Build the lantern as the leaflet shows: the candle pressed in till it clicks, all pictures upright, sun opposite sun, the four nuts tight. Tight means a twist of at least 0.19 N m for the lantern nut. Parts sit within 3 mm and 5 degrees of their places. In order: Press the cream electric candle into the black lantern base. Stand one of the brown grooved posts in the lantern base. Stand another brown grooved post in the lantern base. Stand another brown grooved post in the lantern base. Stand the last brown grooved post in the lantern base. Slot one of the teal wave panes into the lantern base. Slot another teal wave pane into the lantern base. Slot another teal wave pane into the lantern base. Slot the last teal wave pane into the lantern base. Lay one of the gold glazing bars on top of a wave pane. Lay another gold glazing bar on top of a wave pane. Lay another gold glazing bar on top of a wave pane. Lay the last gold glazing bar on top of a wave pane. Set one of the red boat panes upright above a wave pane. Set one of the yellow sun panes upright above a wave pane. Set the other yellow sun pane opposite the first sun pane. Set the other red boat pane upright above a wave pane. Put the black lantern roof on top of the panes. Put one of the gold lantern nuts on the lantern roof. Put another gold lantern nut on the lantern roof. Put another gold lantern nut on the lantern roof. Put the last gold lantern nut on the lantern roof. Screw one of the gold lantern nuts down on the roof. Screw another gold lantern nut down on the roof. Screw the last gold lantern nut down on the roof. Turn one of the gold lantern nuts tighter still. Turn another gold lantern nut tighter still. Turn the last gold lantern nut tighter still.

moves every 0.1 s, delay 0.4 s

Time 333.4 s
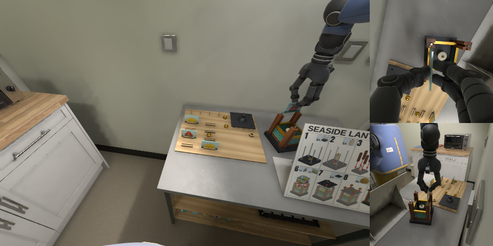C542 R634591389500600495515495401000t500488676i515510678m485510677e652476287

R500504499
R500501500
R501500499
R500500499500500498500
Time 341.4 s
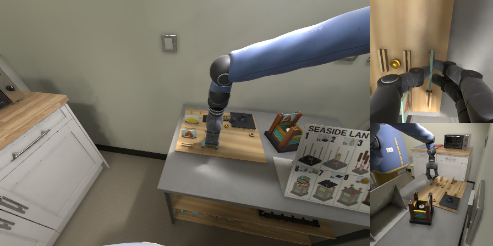C542 R535629364500600501483501401000t500488676i515509678m485510678e625497325

R547457506500515500500
R553462507499517500500
R556468507499519500500
R558471508499519500500e534495464
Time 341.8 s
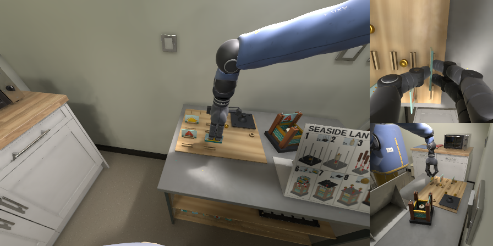C542 R542615365499600501476501403000t500488676i515509678m485510678e634488314

R560474508499520500500e530496465
R560476508499520500500e528498467
R562479508499520500500e520489466
R562481508499520500500e515486468
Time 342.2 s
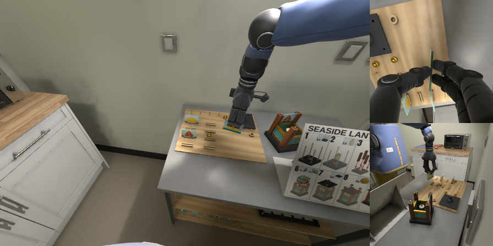C542 R564600368498600501452500412000t500488676i515509678m485510678e649484298

R562482508500521499500e515494472
R563485508500521499500e517503477
R564488508499521500500e517507481
R565490509499521500500e515508485
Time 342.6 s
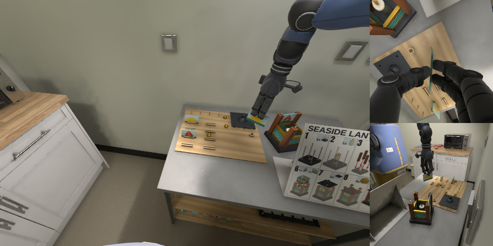C542 R590591372496600500429498429000t500488676i515509678m485510678e658480284

R564495509499521499500e510505488
R562500508499521499500e504498490
R554506507499518499500e504502495
R543511505500514499500e506509499
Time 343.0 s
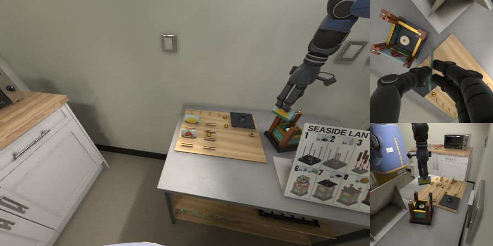C542 R621585376495600501410495457000t500488676i515509678m485510678e665482274

R526515503500509499500
R511513501
R501507500
hold
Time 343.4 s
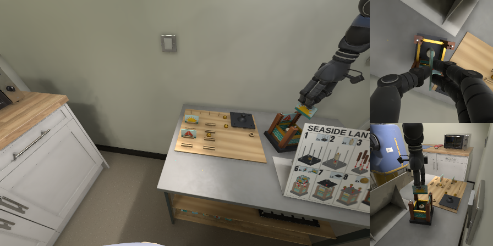C542 R642586378494600500402494480000t500488676i515509678m485510678e667483271

hold
hold
R499502499503501500500
R499504499505502501500
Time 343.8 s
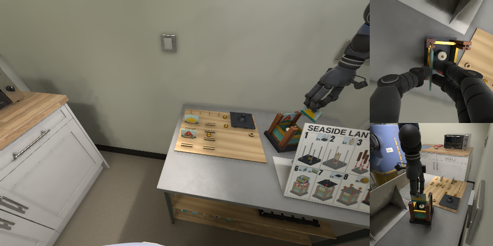C542 R647591379495600501401495486000t500488676i515509678m485510678e668485271

R499504498
R499502499
R498502498
R498501497
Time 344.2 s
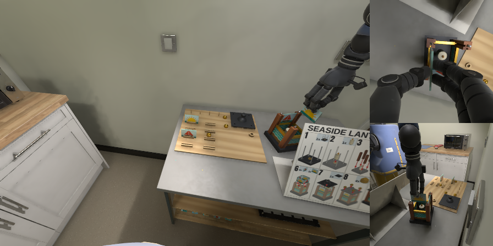C542 R648592379495600503401495486000t500488676i515509678m485510678e671487268

R499501497499500500500
R499501500498500500500
R498502502497500499500
R498501503497500499500
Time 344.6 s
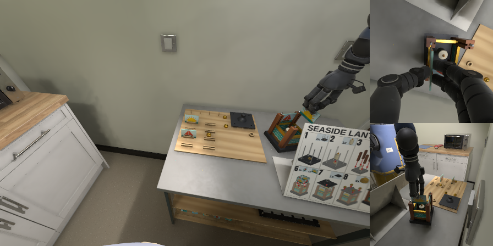C542 R647594378494600505401495487000t500488676i515509678m485510678e672488267

R498500501
R499499500499500500500
hold
hold
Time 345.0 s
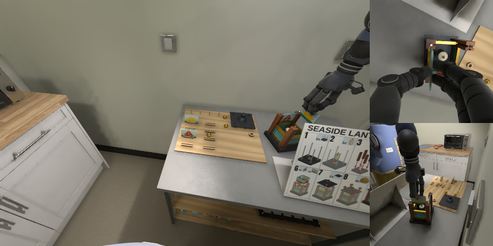C542 R647595379494600502401495487000t500488676i515509678m485510678e670488271

R498503499
R498509499
R499518499
R499523499e503511506
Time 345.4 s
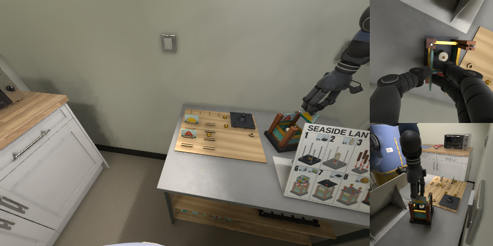C542 R647595379494600501401494487000t500488676i515509678m485510678e669488272

R499521499e503511506
R498515500e503510505
R499510499
R499506499
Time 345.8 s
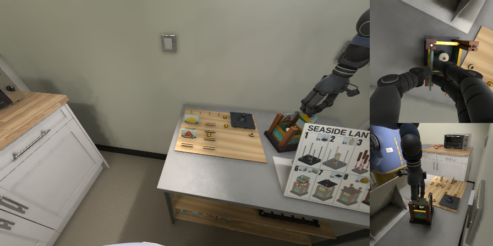C542 R648601379494600500401494487000t500488676i515509678m485510678e670491273

R499502499
hold
hold
Rt500506498i500495498m500495498
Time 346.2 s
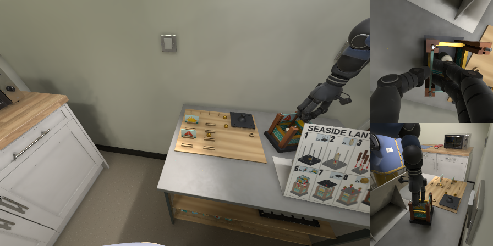C542 R648608379494600500401494487000t500488676i515509678m485510678e671494274

Rt500501500i500499500m500499500
Rt500499500i500501500m500501500
Rt500497500i500503500m500503500
Rt500496499i500504499m500504499
hold
R498499499t500498500i500504500m500503500
Rm500503501
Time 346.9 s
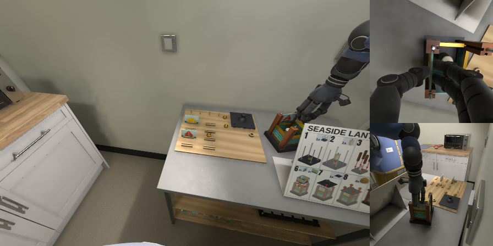C542 R648608379494600501401494487003t500486676i515511678m485512678e671494274

R499495500t500499501
R499489500
R497481500500499500500
R494473500500498499500
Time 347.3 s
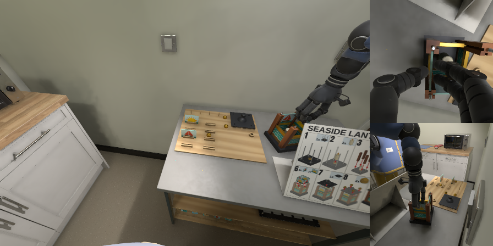C542 R647609379494600501401494487010t500483676i515516678m485516678e672494274

R483470503500495499500
R467474507500492499500e484484513
R453482511500488499500e479485520
R443488514500485500500e476488526
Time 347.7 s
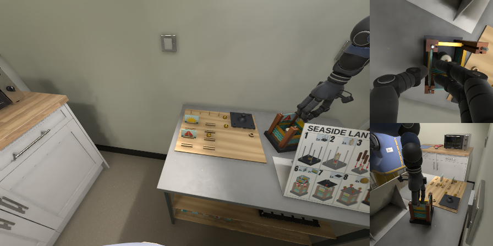C542 R646600379495600501401495485011t500482677i515516678m485516678e670491273

R438494515501483500500e475492529
R437498515501483500500e474494531
R436501515501483500500e473496532
R436502515501483500500e471497533
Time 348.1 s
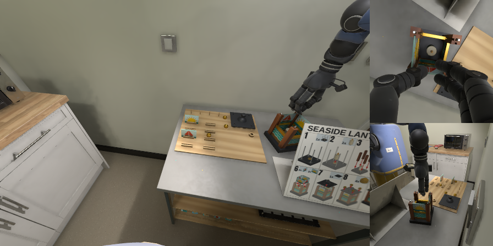C542 R629594384496600500405496470011t500482677i515516678m485516678e662484280

R437504515501483500500e469498533
R437506515501483500500
R437507515501484500500
R437508515501484500500e464502533
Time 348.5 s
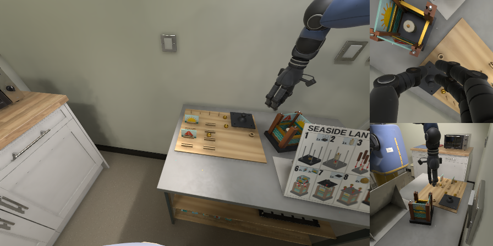C542 R603595391497600500415497447011t500482677i515516678m485516678e650480293

R437509515501483500500e460502533
R437510514501483499500e459504533
R438511514501483500500e459507532
R439512515501484500500e457507530
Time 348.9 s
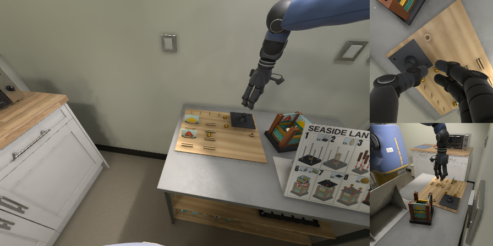C542 R574599398498600500432499426011t500482677i515516678m485516678e635480307

R439515514501484500500e454510530
R438517515501484500500e452512529
R440519514501484500500e452513527
R442522514501484500500
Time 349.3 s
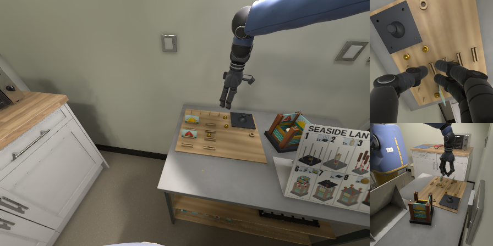C542 R552603404499600500450499414011t500482677i515516678m485516678e617481320

R448524512501486500500
R458526510501489500500
R472524506501493500500
R485518503501496500500
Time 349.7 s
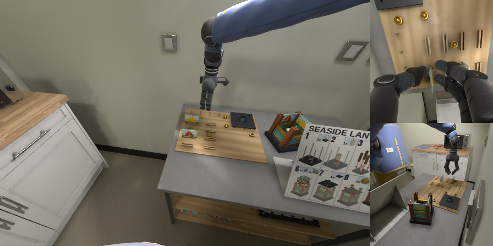C542 R527612410500600500471500404011t500482677i515516678m485516678e596485332

R494510501
hold
hold
hold
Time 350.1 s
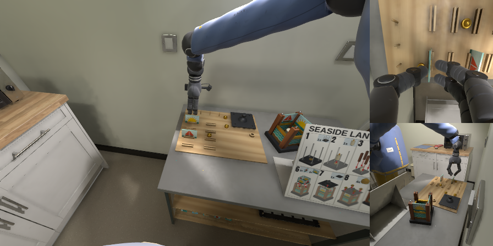C542 R515622413500600500483500401012t500482677i515516678m485516678e584492338

R499502500
R499507501
R499512501
R499515501501500500500
